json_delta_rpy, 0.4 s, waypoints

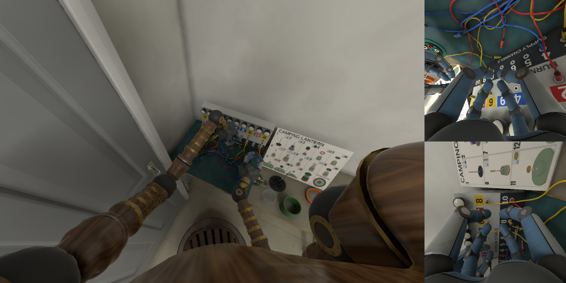R 502 -371 137, 78 -63 -7, 40 58 -71, 33, tips 0 -26 179, 26 0 179, 0 26 179, -26 0 179. L 650 -263 165, 9 -47 -88, 53 77 -36, 20, tips 0 20 179, 20 0 179, 0 -20 179, -19 0 179. Base. Head -10 54. Camera 106 -15 945, 57 -10 -81, -18 -98 0

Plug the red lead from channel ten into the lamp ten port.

{"right": {"position": {"x": -35.1, "y": 78.6, "z": 73.6}, "rotation": {"roll": -2.5, "pitch": -3.5, "yaw": 2.4}, "grip": 0.18, "thumb": {"thumb_x": 0.0, "thumb_y": -0.6, "thumb_z": 0.0}, "index": {"index_x": 1.6, "index_y": 0.0, "index_z": 0.0}, "middle": {"middle_x": 0.0, "middle_y": 1.5, "middle_z": 0.0}, "ring": {"ring_x": -1.7, "ring_y": 0.0, "ring_z": 0.0}}, "left": {"position": {"x": 0.5, "y": -1.0, "z": -91.9}, "rotation": {"roll": 0.3, "pitch": -1.4, "yaw": -2.9}, "index": {"index_x": 0.4, "index_y": 0.1, "index_z": 0.1}, "middle": {"middle_x": 0.0, "middle_y": 0.1, "middle_z": 0.0}, "ring": {"ring_x": -0.6, "ring_y": 0.0, "ring_z": 0.0}}, "base": {"forward": 0.1, "left": -0.1, "turn_left": 0.0}, "head": {"pan": 0.0, "tilt": -0.1}}
